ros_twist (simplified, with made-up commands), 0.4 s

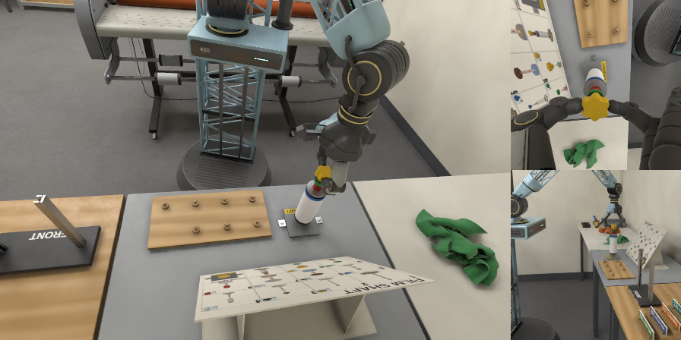R 645 363 234, -1 0 -100, -99 -12 1, 37, tips 0 -32 159, 30 124 157, 0 28 161, -30 121 160. Base. Camera 1073 194 701, -66 0 -75, -13 99 11

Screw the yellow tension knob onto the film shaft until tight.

twist: {linear: {x: 0.000, y: 0.001, z: 0.000}, angular: {x: 0.00, y: 0.01, z: -0.21}}
gripper: {position: 0.022}
thumb: {thumb_x: 0.000, thumb_y: 0.003, thumb_z: -0.001}
index: {index_x: 0.000, index_y: -0.022, index_z: 0.018}
middle: {middle_x: 0.000, middle_y: -0.012, middle_z: -0.008}
ring: {ring_x: 0.000, ring_y: -0.025, ring_z: 0.021}
cmd_vel: {linear: {x: 0.000, y: 0.000}, angular: {z: 0.000}}
